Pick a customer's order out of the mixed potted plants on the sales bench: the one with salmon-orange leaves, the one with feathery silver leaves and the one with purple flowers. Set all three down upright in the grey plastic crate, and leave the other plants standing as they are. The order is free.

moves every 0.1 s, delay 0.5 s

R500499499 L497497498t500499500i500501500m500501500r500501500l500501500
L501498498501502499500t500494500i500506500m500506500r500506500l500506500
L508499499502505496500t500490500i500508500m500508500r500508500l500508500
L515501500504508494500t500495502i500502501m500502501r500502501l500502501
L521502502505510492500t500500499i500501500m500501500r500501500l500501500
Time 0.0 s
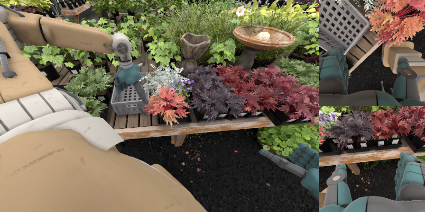C551 R650637286493548588599511502157t500404681i543593684m514593684r486593684l457593684e600604166 L460611363500600499577499436156t500597680i543407683m514407683r486407683l457407683e390519328

L526504502505513490500t500497499i500504500m500504500r500504500l500504500
L529504503506514489500t500498499i500504499m500504499r500504499l500504499
L530505504506514489500t500497499i500504499m500504499r500504499l500504499
L531505504506514489500t500496501i500501500m500501500r500501500l500501500
L531505504506514489500t500488503i500505501m500505501r500505501l500505501
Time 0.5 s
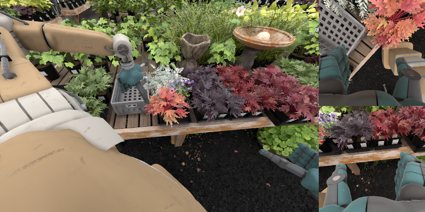C551 R650638286493548588599511502157t500404681i543593684m514593684r486593684l457593684e600604166 L467612364508600504569497428153t500590681i543412684m514412684r486412684l457412684e388529328

L530504504507514489500t500498500i500502500m500502500r500502500l500502500
L530507504507514488500t500494502i500504501m500504501r500504501l500504501
L530511504506514488500t500504498i500498499m500498499r500498499l500498499
R499498499 L529520504506513489500
L528532505506512490500
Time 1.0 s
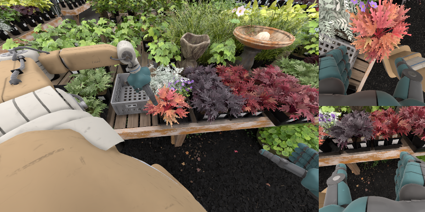C551 R650637286493548587599511502157t500404681i543593684m514593684r486593684l457593684e600604166 L484616367530595509546494411142t500585681i543417684m514417684r486417684l457417684e389553328

L523543504505510492500i500499500m500499500r500499500l500499500
L515549501503507494500
L507549500502504497500
L502547499
L500537499
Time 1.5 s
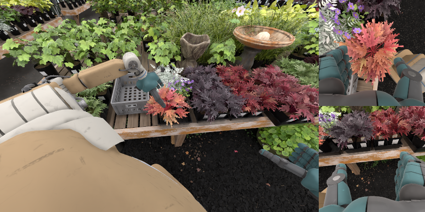C551 R650637286493548587599511502157t500404681i543593684m514593684r486593684l457593684e600604166 L501625370551586509520498402141t500585681i543417683m514417683r486417683l457417683e397581323

L499526499500499500500
L498513499
L498505499
hold
hold
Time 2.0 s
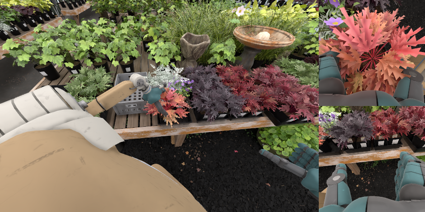C551 R650637286493548587599511502157t500404681i543593684m514593684r486593684l457593684e599604166 L506650371556582507513500401143t500586680i543417683m514417683r486417683l457417683e409603310

hold
hold
L499497499
L499496499
hold
hold
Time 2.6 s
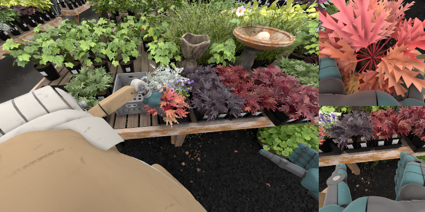C551 R650637286493548588599511502157t500404681i543593684m514593684r486593684l457593684e599604166 L506654371556582507513500401143t500586680i543417683m514417683r486417683l457417683e410605308

hold
L499500499
L499502499
L500504498
L500504498
L500504499
L500504499
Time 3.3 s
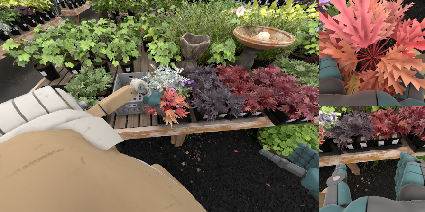C551 R650637286493548588599511502157t500404681i543593684m514593684r486593684l457593684e599604166 L506654371556583507513500401143t500586680i543417683m514417683r486417683l457417683e410605308

L500504499
L500505499
L500504499
L501504499
L501504499
